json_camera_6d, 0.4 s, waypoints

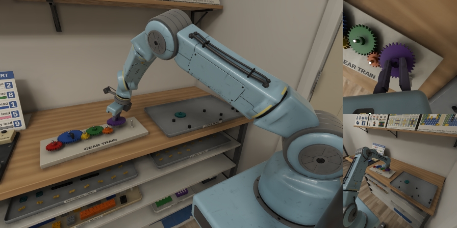R -250 10 812, -39 76 52, 29 -43 85, 18. Camera 455, 1 -89 -45
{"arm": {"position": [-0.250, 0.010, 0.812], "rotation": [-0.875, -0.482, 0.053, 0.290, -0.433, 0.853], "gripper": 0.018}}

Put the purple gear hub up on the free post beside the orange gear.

{"arm": {"position": [-0.251, 0.026, 0.821], "rotation": [-0.876, -0.480, 0.051, 0.288, -0.433, 0.854], "gripper": 0.000}}
